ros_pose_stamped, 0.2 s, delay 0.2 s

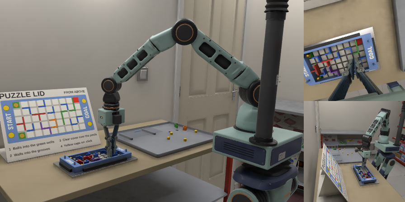R 447 381 42, 1 -1 -100, -1 -100 1, 3. Base. Camera -516 1041 459, 73 -67 -17, -67 -74 3
pose: {position: {x: 0.4465, y: 0.3808, z: 0.0417}, orientation: {x: 1.000, y: -0.004, z: 0.003, w: 0.003}}
gripper: {position: 0.0027}
base: {forward: 0.0000, left: 0.0000, turn_left: 0.000}

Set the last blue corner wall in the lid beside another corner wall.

pose: {position: {x: 0.4465, y: 0.3808, z: 0.0418}, orientation: {x: 1.000, y: -0.004, z: 0.003, w: 0.003}}
gripper: {position: 0.0177}
base: {forward: -0.0002, left: -0.0001, turn_left: 0.000}
